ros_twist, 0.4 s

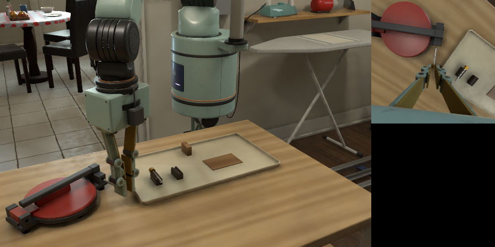R 597 681 51, 0 0 -100, -90 -43 0, 13. Camera 808 1423 538, -41 -82 -40, -89 45 0

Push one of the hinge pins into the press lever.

twist: {linear: {x: 0.003, y: -0.010, z: -0.002}, angular: {x: 0.00, y: 0.00, z: 0.00}}
gripper: {position: 0.000}
